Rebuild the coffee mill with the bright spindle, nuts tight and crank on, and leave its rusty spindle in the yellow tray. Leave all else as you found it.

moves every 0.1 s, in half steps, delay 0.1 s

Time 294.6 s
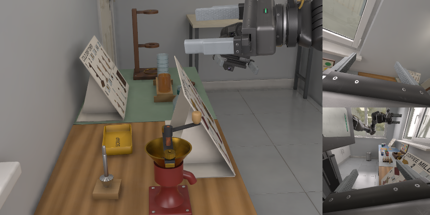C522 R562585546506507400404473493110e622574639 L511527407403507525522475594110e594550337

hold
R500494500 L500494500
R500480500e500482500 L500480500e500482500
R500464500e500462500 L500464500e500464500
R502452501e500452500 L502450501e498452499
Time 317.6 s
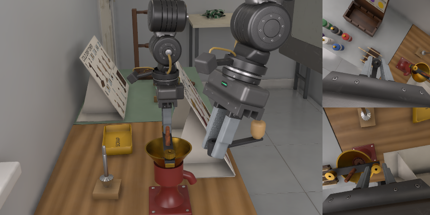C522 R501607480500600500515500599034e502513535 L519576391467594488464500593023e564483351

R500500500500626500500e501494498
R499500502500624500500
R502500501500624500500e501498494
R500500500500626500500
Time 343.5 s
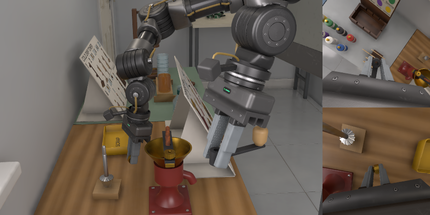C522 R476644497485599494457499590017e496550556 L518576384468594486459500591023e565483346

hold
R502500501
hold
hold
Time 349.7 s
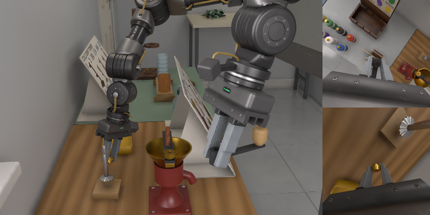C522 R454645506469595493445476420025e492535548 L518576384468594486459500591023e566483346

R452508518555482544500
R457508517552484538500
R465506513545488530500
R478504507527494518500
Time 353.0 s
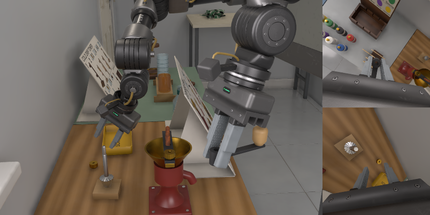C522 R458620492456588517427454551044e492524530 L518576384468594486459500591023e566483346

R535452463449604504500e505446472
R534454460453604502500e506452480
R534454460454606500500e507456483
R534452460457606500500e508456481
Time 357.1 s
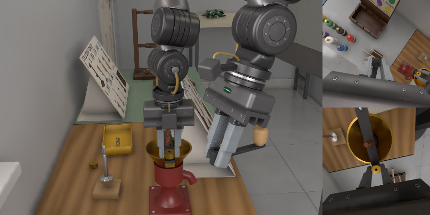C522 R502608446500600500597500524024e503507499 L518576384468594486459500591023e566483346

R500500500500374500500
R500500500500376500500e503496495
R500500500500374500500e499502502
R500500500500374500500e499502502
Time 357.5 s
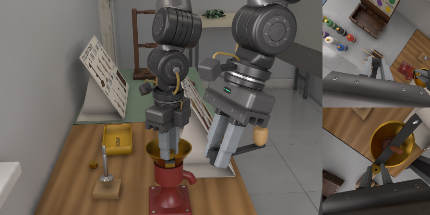C522 R502608446500600500542500591024e504505498 L518576384468594486459500591023e566483346

R500500500500374500500e499502502
R500500500500374500500e499502502
R500500500500376500500e500498500
R500500500500374500500e500498500
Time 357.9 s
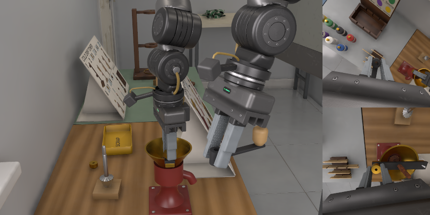C522 R502608446500600500455500590024e505505498 L518576384468594486459500591023e566483346

R500500500500374500500e500498500
R500500500500376500500e501500498
R500500500500376500500e500500500
R500500500500374500500e499502502
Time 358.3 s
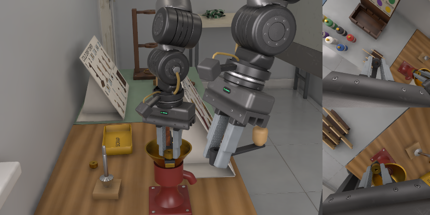C522 R502608446500600500402500521024e505504498 L518576384468594486459500591023e566483346

R500500500500374500500e500500500
R500500500500374500500e500500500
R500500500500374500500e499502502
R501500498500374500500e500500500
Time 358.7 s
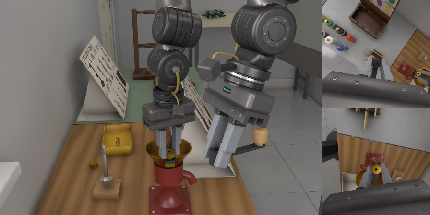C522 R502608446500600500421500438024e504504498 L518576384468594486459500591023e566483346

R501500498500372500500e501500498
R501500498500374500500
R500500500500374500500
R500500500500402500500
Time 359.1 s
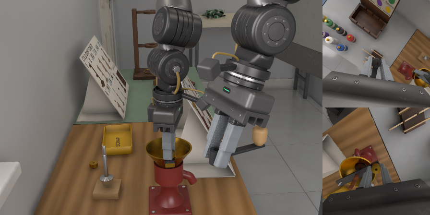C522 R502608446500600500500500400024e506502497 L518576384468594486459500591023e566483346

R500500500500450500500
R500500500500484500500
hold
hold
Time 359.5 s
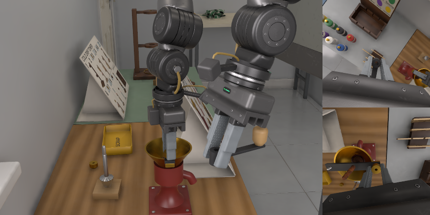C522 R502608446500600500523500403024e507500496 L518576384468594486459500591023e566483346

R500500500500502500510
hold
hold
hold
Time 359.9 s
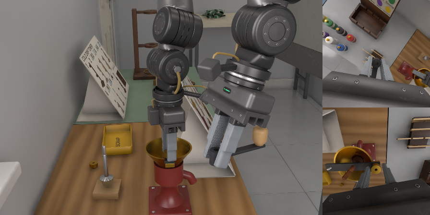C522 R502608446500600500522500402034e507500496 L518576384468594486459500591023e566483346

R502500501500508500500
R502500501500548500500
R500500500500594500500
R500500500500620500500
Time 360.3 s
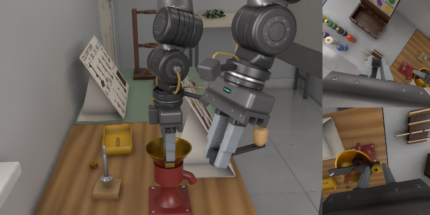C522 R502608446500600500490500401034e505503497 L518576384468594486459500591023e566483346

R500500500500628500500
R502500501500626500500
R500500500500624500500
R499500502500624500500
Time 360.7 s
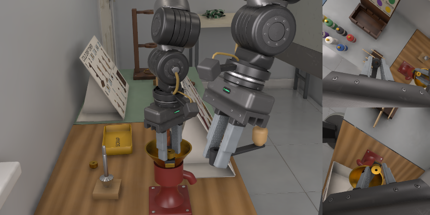C522 R502608446500600500416500446034e502510500 L518576384468594486459500591023e566483346

R502500501500626500500
R502500501500624500500
R500500500500626500500e498510503
R500500500500628500500e502494497
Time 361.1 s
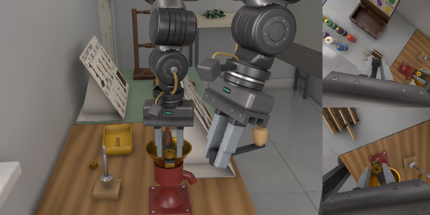C522 R502608446500600500405500532034e501515502 L518576384468594486459500591023e566484346

R500500500500626500500e501496498
R502498501500624500500e500496500
R502500501500626500500e499500502
R500500500500626500500e500500500
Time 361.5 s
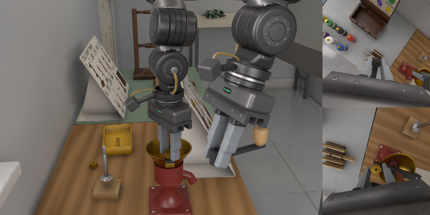C522 R502608446500600500466500594034e501514502 L518576384468594486459500591023e566483346

R500500500500626500500e501500498
R499498502500626500500e500504500
R500500500500626500500e500498500
R500502500500626500500e499502502
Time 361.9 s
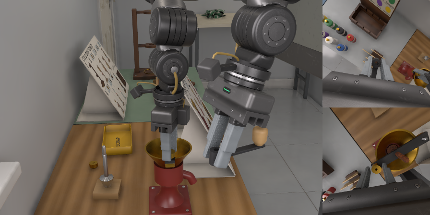C522 R502608446500600500553500585034e501515502 L518576384468594486459500591023e566483346

R500500500500626500500e500498500
R502498501501626498500e499500502
R502498501500616500465e499498502
R502500501500576500500
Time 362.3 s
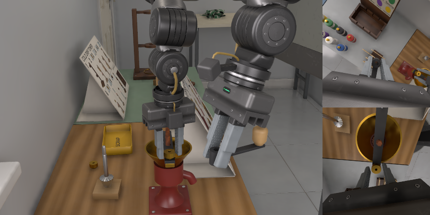C522 R502608446500600500599500514030e501515502 L518576384468594486459500591023e566483346

R500500500500532500500
hold
R500500500500492500500
R500500500500450500500
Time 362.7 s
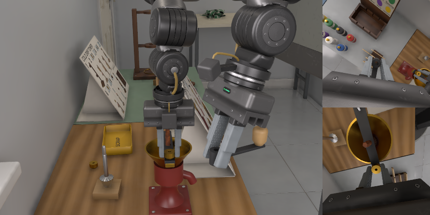C522 R502608446500600500600500502025e501515502 L518576384468594486459500591023e566483346

R500500500500404500500
R500500500500378500500e509464490
R500500500500376500500
R500500500500374500500
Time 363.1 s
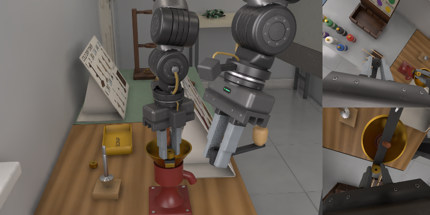C522 R502608446500600500571500571025e503509500 L518576384468594486459500591023e566483346

R500500500500374500500
R500500500500374500500
R500500500502376501500e509482490
R500500500502372501500e503496495
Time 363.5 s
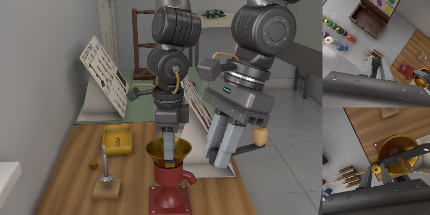C522 R502608446500600500489500599025e505504498 L518576384468594486459500591023e566483346

R500500500500374500500e500500500
R500500500500374500500e500500500
R500500500500374500500e500500500
R500500500500374500500e499502502
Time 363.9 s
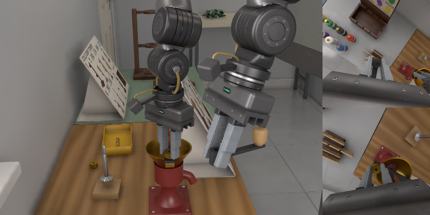C522 R502608446500600500415500553025e505504498 L518576384468594486459500591023e566483346

R500500500500374500500e500502500
R500500500500374500500e500500500
R500500500500374500500e499500502
R500500500500372500500e501498498
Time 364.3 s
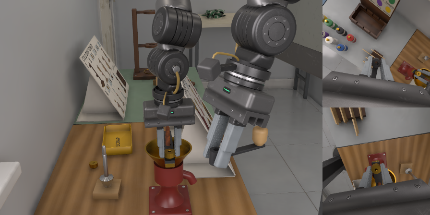C522 R502608446500600500405500468025e505504498 L518576384468594486459500591023e566483346

R500500500500374500500e501498498
R500500500500374500500e500500500
R500500500500374500500
R500500500500374500500
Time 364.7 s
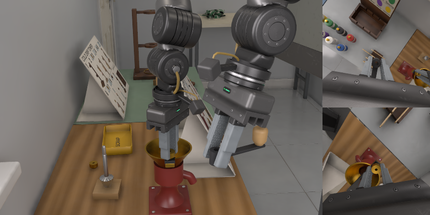C522 R502607446500600500467500406025e505503498 L518576384468594486459500591023e566483346

R500500500500382500500e513478487
R500500500500424500500
hold
hold
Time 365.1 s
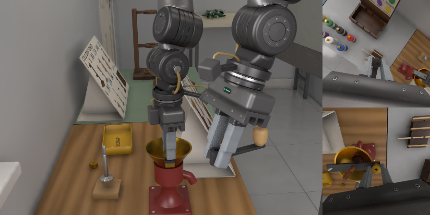C522 R502607446500600500522500402025e507500496 L518576384468594486459500591023e566483346

hold
R500500500500500500510
R500500500500500500509
hold
hold
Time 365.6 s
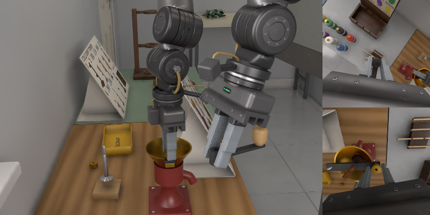C522 R502607446500600500522500403035e507500496 L518576384468594486459500591023e566483346

R502500501500508500500
R502500501500550500500
R500500500500596500500
R500500500500620500500
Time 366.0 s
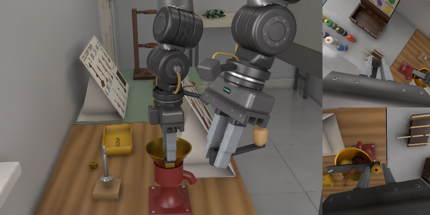C522 R502607446500600500499500400034e505502497 L518576384468594486459500591023e566483346

R500500500500624500500
R500500500500624500500
R500500500500624500500
R502500501500626500500
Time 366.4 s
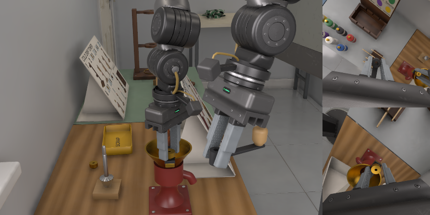C522 R502607445501600500422500437034e502509500 L518576384468594486459500591023e566483346

R502500501500626500500
R500500500500626500500
R499500502500626500500e498510503
R500500500502626501500e501496498
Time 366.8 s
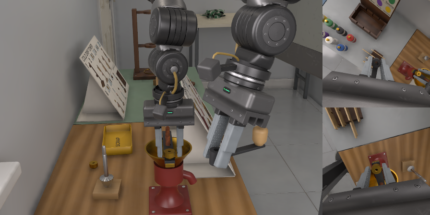C522 R502608446501600500403501522034e501515502 L518576384468594486459500591023e566483346

R503498499502624501500e501494498
R502498501500624500500e500496500
R499500502500626500500
R499502502500624500500e499500502
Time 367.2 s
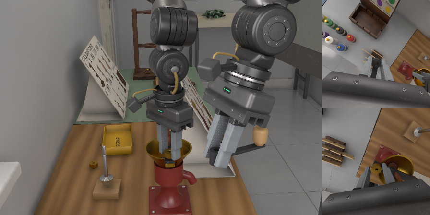C522 R502607446500600500456500590034e501515502 L518576384468594486459500591023e566483346

R500502500500624500500e501498498
R501498498500624500500e501496498
R503498499500628500500e499498502
R502500501500624500500e500500500
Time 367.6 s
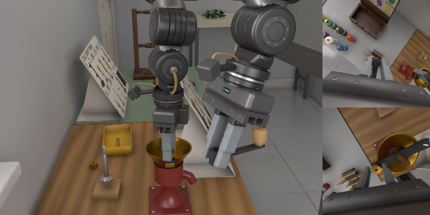C522 R502607445500600500543500590034e501514502 L518576384468594486459500591023e566483346

R499500502500626500500e500500500
R499500502500628500500e500502500
R500500500500618500466e500498500
R500500500500574500500
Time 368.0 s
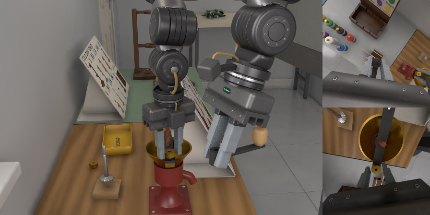C522 R502608446500600500597500523034e501515502 L518576384468594486459500591023e566483346

R500500500500530500500
hold
hold
hold
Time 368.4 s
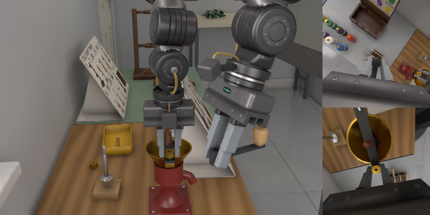C522 R502608446500600500600500501024e501515502 L518576384468594486459500591023e566483346

R500500500500492500500
R500500500500450500500
R500498500500404500500e506470494
R500498500500380500500
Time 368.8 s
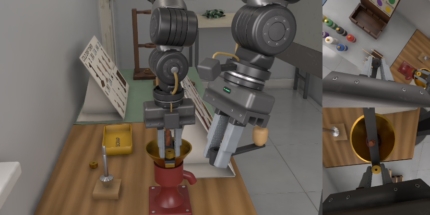C522 R502608446500600500594500533024e502512501 L518576384468594486459500591023e566483346

R500498500500374500500
R500498500500376500500
R500498500500374500500e516462484
R500498500500374500500e512476486
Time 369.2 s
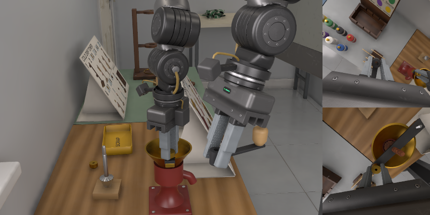C522 R502608446500600500534500594024e504506499 L518576384468594486459500591023e566483346

R500498500500372500500e505486496
R500498500500374500500e502496497
R500498500500374500500e501500498
R500498500499374502500e500502500
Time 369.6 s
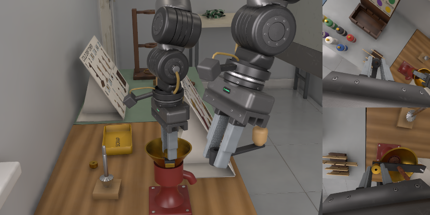C522 R502607446501600500447500585024e505504498 L518576384468594486459500591023e566483346

R500498500499374502500e500500500
R500498500500374500500e499500502
R500498500500376500500e499500502
R500498500500374500500e502496497
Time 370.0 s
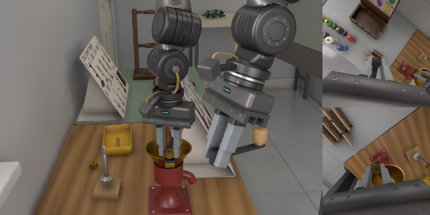C522 R502607446500600500401500511024e504504498 L518576384468594486459500591023e566483346

R500498500500374500500e501498498
R500498500500372500500e500500500
R500498500500374500500e501500498
R501498498500376500500e500500500
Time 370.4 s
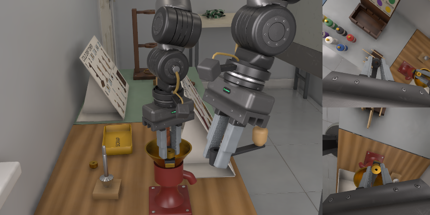C522 R502607446500600500429500430024e505504498 L518576384468594486459500591023e566483346

R501498498500374500500
R501498498500372500500
R500498500500380500500
R500498500500422500500
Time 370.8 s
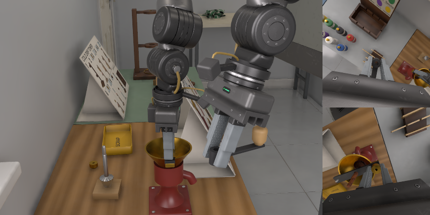C522 R502607446500600500509500400024e507500496 L518576384468594486459500591023e565483346

hold
hold
hold
hold
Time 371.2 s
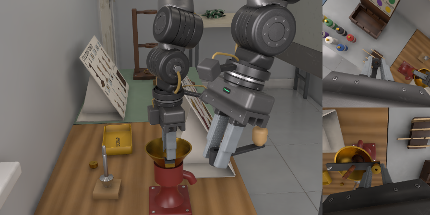C522 R502607446500600500522500402024e507499495 L518576384468594486459500591023e566483346

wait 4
R500498500500500500510
hold
hold
R502498501
